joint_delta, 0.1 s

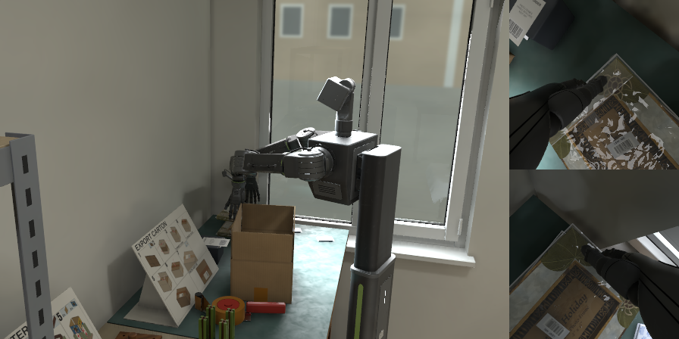R joints 86 22 -115 54 -74 66 -79, 618 -157 934, -19 60 -78, 23 -74 -63, 31, tips 58 74 73, 28 114 88, 4 120 94, -18 115 89, -39 95 78. L joints 83 -1 -110 53 -83 68 -19, 587 -56 933, 19 -60 -78, 24 -74 63, 31, tips 58 -74 73, 27 -114 88, 5 -121 94, -18 -115 89, -39 -95 78. Torso joints 815. Base. Camera -724 1691 1714, 55 -79 -26, -82 -58 2

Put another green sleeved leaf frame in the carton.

R503502506507505504501485t500500500i498488509m500498502r501494504l500500500 L505504506509502498504485t500500500i500510508m500501501r501510507l500500500 T525 B500500500
